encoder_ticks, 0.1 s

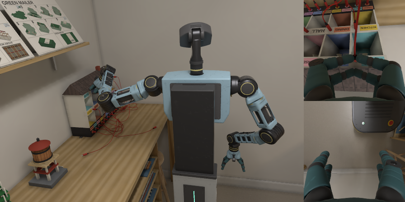R joints -6 32 -44 91 20 -64 -48, 265 -199 657, 0 0 -100, 0 100 0, 112, tips 19 -66 131, 19 66 131, -19 66 131, -19 -66 131. L joints -42 64 66 100 32 -93 -30, 298 747 1152, 6 70 -71, -100 9 0, 2, tips 19 10 107, 19 -8 107, -19 -5 110, -19 4 110. Torso joints 790. Base. Camera -1128 -127 1681, 89 28 -36, 27 -96 -8
1974,2417,1544,3081,2272,1321,1498,112,19,-66,131,19,66,131,-19,66,131,-19,-66,131,1570,2781,2795,3188,2414,987,1710,2,19,10,107,19,-8,107,-19,-5,110,-19,4,110,790,0,0,2048

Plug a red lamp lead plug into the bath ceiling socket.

1974,2417,1544,3081,2272,1321,1498,112,19,-66,131,19,66,131,-19,66,131,-19,-66,131,1573,2785,2796,3170,2416,997,1702,0,19,-1,98,19,9,91,-19,16,88,-19,-17,88,790,0,0,2048
